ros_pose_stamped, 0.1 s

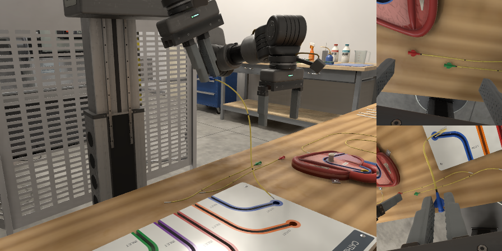R 583 -88 259, 15 33 -93, -4 -94 -34, 14. L 561 161 132, 0 0 -100, 0 -100 0, 110. Camera 1051 -470 321, -79 56 -26, 58 81 0
right_pose: {position: {x: 0.5827, y: -0.0881, z: 0.2592}, orientation: {x: -0.982, y: 0.033, z: -0.070, w: 0.172}}
right_gripper: {position: 0.0143}
left_pose: {position: {x: 0.5608, y: 0.1608, z: 0.1321}, orientation: {x: -1.000, y: 0.000, z: 0.000, w: 0.000}}
left_gripper: {position: 0.1100}

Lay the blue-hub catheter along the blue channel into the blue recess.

right_pose: {position: {x: 0.5857, y: -0.0875, z: 0.2565}, orientation: {x: -0.982, y: 0.033, z: -0.070, w: 0.172}}
right_gripper: {position: 0.0116}
left_pose: {position: {x: 0.5606, y: 0.1608, z: 0.1324}, orientation: {x: -1.000, y: 0.000, z: 0.000, w: 0.000}}
